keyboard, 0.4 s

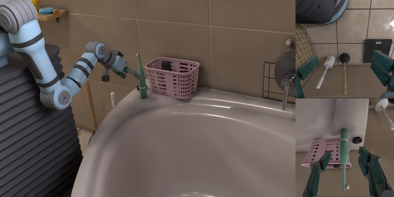R -134 605 1440, 46 71 54, -76 0 65, 68. L -573 674 1605, 0 100 0, -81 0 58, 120. Camera 740, -5 45 89, 99 10 0

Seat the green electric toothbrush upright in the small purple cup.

L> f2
